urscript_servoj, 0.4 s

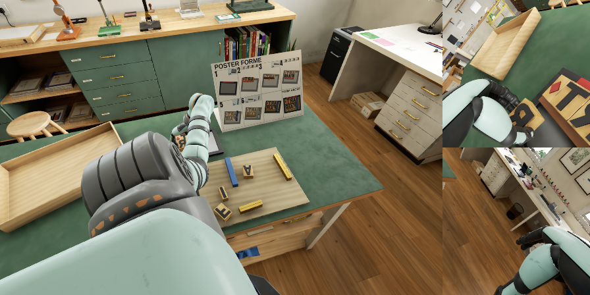R joints 25 33 -10 133 80 -140 89, 413 -223 1062, 0 0 -100, 100 0 0, 81, tips 13 -10 103, 18 89 104, 3 90 105. L joints 18 28 61 65 14 -136 150, 179 683 859, 0 -1 -100, 97 -24 0, 31, tips 12 -17 104, 18 -61 105, 3 -61 105. Torso joints 346. Base. Head 61 46. Camera 49 73 1476, 31 61 -73, 88 -48 -3
servoj([0.4282, 0.5721, -0.1682, 2.3217, 1.4047, -2.4431, 1.5553]) # right
rq_move(0) # right
set_thumb([0.013, -0.010, 0.103]) # right
set_index([0.018, 0.089, 0.104]) # right
set_middle([0.003, 0.090, 0.105]) # right
servoj([0.3136, 0.4969, 1.0583, 1.1388, 0.2504, -2.3666, 2.6110]) # left
rq_move(156) # left
set_thumb([0.012, -0.017, 0.104]) # left
set_index([0.018, -0.061, 0.105]) # left
set_middle([0.003, -0.061, 0.105]) # left
set_torso([0.346])
set_base([0.000, 0.000, 0.0000])
set_head([1.0704, 0.8057])

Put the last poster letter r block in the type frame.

servoj([0.4314, 0.5739, -0.1683, 2.3221, 1.4105, -2.4483, 1.5609]) # right
servoj([0.3076, 0.5120, 1.0489, 1.1088, 0.2534, -2.3485, 2.6294]) # left
rq_move(203) # left
set_thumb([0.012, -0.029, 0.102]) # left
set_index([0.018, -0.055, 0.104]) # left
set_middle([0.003, -0.056, 0.104]) # left
set_torso([0.345])
set_base([0.000, 0.000, -0.0003])
